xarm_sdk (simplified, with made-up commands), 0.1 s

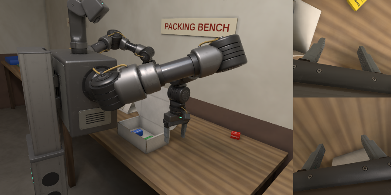R 392 -220 122, 0 0 -100, -100 1 0, 84. L 607 299 150, 16 2 -99, 38 -92 5, 75. Base. Camera -173 -848 583, 51 80 -32, 85 -53 4
right.set_servo_cartesian([392.2, -220.3, 122.0, -180.0, -0.3, -90.8])
right.set_gripper_position(648)
left.set_servo_cartesian([607.2, 298.9, 150.1, 177.3, -8.7, 22.7])
left.set_gripper_position(577)
base.move(0.0, 0.0, 0.0)

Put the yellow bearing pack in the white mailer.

right.set_servo_cartesian([394.6, -223.2, 121.8, -180.1, 0.2, -91.3])
left.set_servo_cartesian([671.4, 308.8, 117.8, 178.5, -10.9, 4.5])
